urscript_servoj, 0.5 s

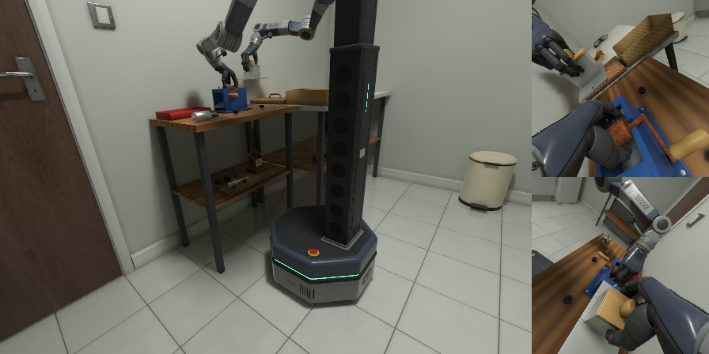R joints 30 68 -63 46 92 -87 -81, 590 -187 1017, 0 0 -100, 0 100 0, 50, tips 15 12 124, 24 77 125, 6 77 125, -10 43 56, -22 42 50. L joints -1 50 -25 40 55 -78 -77, 574 5 916, 0 0 -100, 0 100 0, 41, tips 15 -24 124, 24 -80 125, 6 -80 126, -10 -40 66, -22 -39 60. Torso joints 702. Base. Camera -515 917 950, 64 -68 -37, -74 -67 -6
servoj([0.5299, 1.1865, -1.0920, 0.8041, 1.6029, -1.5102, -1.4143]) # right
rq_move(122) # right
set_thumb([0.015, 0.012, 0.124]) # right
set_index([0.024, 0.077, 0.125]) # right
set_middle([0.006, 0.077, 0.125]) # right
set_ring([-0.010, 0.043, 0.056]) # right
set_little([-0.022, 0.042, 0.050]) # right
servoj([-0.0227, 0.8781, -0.4339, 0.7048, 0.9534, -1.3628, -1.3472]) # left
rq_move(147) # left
set_thumb([0.015, -0.024, 0.124]) # left
set_index([0.024, -0.080, 0.125]) # left
set_middle([0.006, -0.080, 0.126]) # left
set_ring([-0.010, -0.040, 0.066]) # left
set_little([-0.022, -0.039, 0.060]) # left
set_torso([0.702])
set_base([0.000, 0.000, 0.0000])

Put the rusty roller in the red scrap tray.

servoj([0.5314, 1.1877, -1.0920, 0.8092, 1.6030, -1.5114, -1.4102]) # right
rq_move(160) # right
set_thumb([0.017, 0.043, 0.118]) # right
set_index([0.022, 0.062, 0.122]) # right
set_middle([0.006, 0.063, 0.121]) # right
set_ring([-0.010, 0.043, 0.055]) # right
set_little([-0.021, 0.041, 0.051]) # right
servoj([-0.0230, 0.8776, -0.4335, 0.7035, 0.9524, -1.3613, -1.3487]) # left
rq_move(199) # left
set_thumb([0.018, -0.054, 0.114]) # left
set_index([0.022, -0.061, 0.122]) # left
set_middle([0.006, -0.063, 0.121]) # left
set_ring([-0.010, -0.040, 0.061]) # left
set_little([-0.020, -0.039, 0.055]) # left
set_base([0.000, 0.000, -0.0001])
